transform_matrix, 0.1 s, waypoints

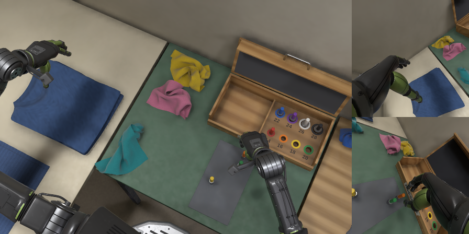R 521 -148 953, 0 0 -100, 76 65 0, 31, tips 14 24 125, 24 70 126, 6 70 126, -10 40 66, -22 39 59. L 421 450 1225, 0 0 -100, -100 -1 0, 96, tips 15 12 123, 21 -106 124, 4 -106 125, -13 -107 122, -28 -104 102. Base. Camera 84 -174 2371, 29 19 -94, 45 -89 -4
right matrix: -0.646 0.763 0.005 0.521 0.763 0.646 -0.003 -0.148 -0.006 0.002 -1.000 0.953; gripper: 0.031; thumb: 0.014 0.024 0.125; index: 0.024 0.070 0.126; middle: 0.006 0.070 0.126; ring: -0.010 0.040 0.066; little: -0.022 0.039 0.059
left matrix: 0.009 -1.000 -0.002 0.421 -1.000 -0.009 -0.003 0.450 0.003 0.002 -1.000 1.225; gripper: 0.096; thumb: 0.015 0.012 0.123; index: 0.021 -0.106 0.124; middle: 0.004 -0.106 0.125; ring: -0.013 -0.107 0.122; little: -0.028 -0.104 0.102
base: 0.000 0.000 0.000

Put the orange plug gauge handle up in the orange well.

right matrix: -0.641 0.767 0.011 0.521 0.767 0.641 -0.003 -0.148 -0.009 0.006 -1.000 0.944; gripper: 0.030; thumb: 0.015 0.024 0.125; index: 0.023 0.070 0.126; little: -0.021 0.039 0.059
left matrix: 0.001 -1.000 0.000 0.420 -1.000 -0.001 -0.001 0.450 0.001 0.000 -1.000 1.226
